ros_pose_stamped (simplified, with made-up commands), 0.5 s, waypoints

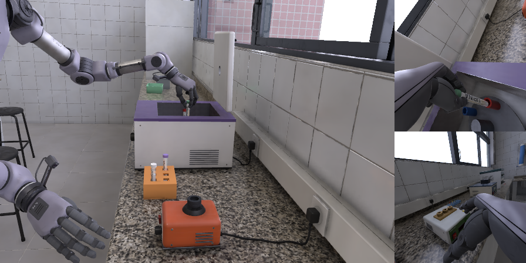R 502 -228 990, 73 27 -63, 54 -80 28, 96, tips 15 -12 123, 26 105 124, 5 106 125, -16 106 122, -40 102 103. L 560 593 1092, 15 23 -96, -96 27 -8, 9, tips 15 -33 124, 21 -57 126, 5 -58 125, -12 -42 56, -28 -39 51. Base. Camera 770 -778 1391, -11 95 -29, 99 13 4
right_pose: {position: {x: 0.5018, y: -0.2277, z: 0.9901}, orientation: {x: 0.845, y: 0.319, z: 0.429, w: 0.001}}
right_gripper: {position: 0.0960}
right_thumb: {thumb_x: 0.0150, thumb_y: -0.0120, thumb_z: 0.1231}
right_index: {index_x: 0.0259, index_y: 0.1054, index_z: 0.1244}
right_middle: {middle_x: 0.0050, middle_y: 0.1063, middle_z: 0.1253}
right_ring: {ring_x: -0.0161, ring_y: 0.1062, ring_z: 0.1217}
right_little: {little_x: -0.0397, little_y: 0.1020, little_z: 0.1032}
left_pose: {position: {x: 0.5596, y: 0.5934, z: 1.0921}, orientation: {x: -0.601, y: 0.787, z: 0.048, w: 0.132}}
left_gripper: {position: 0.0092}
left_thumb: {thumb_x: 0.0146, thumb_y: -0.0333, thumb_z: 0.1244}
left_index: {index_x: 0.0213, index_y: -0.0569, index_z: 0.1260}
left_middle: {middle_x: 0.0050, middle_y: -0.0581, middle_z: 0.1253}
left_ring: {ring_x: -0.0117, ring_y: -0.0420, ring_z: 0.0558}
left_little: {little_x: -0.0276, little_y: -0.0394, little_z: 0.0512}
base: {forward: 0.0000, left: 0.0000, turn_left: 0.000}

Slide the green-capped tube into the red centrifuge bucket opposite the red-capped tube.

right_pose: {position: {x: 0.5019, y: -0.2277, z: 0.9903}, orientation: {x: 0.845, y: 0.319, z: 0.429, w: 0.001}}
left_pose: {position: {x: 0.5649, y: 0.5920, z: 1.0807}, orientation: {x: -0.601, y: 0.787, z: 0.048, w: 0.132}}
left_gripper: {position: 0.0000}
left_thumb: {thumb_x: 0.0159, thumb_y: -0.0439, thumb_z: 0.1213}
left_index: {index_x: 0.0208, index_y: -0.0507, index_z: 0.1241}
left_middle: {middle_x: 0.0050, middle_y: -0.0546, middle_z: 0.1240}
left_ring: {ring_x: -0.0116, ring_y: -0.0420, ring_z: 0.0557}
left_little: {little_x: -0.0273, little_y: -0.0395, little_z: 0.0511}
base: {forward: 0.0000, left: 0.0002, turn_left: 0.000}
